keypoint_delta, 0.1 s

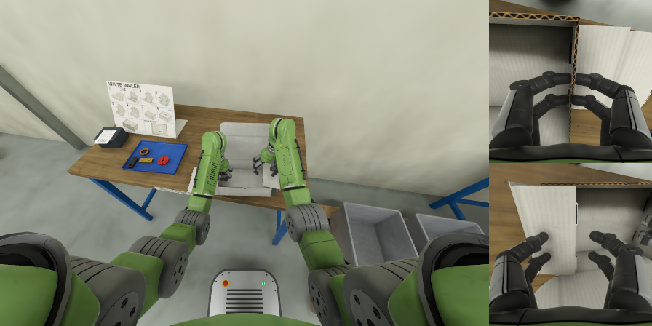R 96 630 447, -15 99 1, -99 -15 4, 61, tips 18 -40 146, 18 36 146, -18 37 146, -18 -42 146. L -116 695 449, 0 100 0, -100 0 3, 0, tips 18 9 129, 18 -5 129, -18 -7 130, -18 7 130. Base. Head 0 52. Camera 730, 0 79 61, 100 0 0

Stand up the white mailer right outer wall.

R476498501515500500503504501t500497500i500505500m500504500r500501500 L500501501500500499500500499t500485489i500522482m500524482r499476482
